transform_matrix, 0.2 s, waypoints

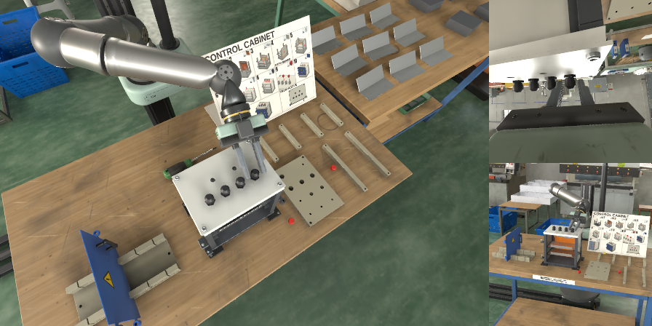R 737 76 247, 86 -15 -50, 17 99 0, 29. Base. Camera 935 -81 750, -40 26 -88, 52 86 2
matrix: -0.489 0.169 0.856 0.737 0.083 0.986 -0.148 0.076 -0.868 -0.001 -0.496 0.247; gripper: 0.029
base: 0.000 0.000 0.000

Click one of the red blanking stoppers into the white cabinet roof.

matrix: -0.488 0.178 0.854 0.730 0.087 0.984 -0.155 0.079 -0.868 -0.001 -0.496 0.261
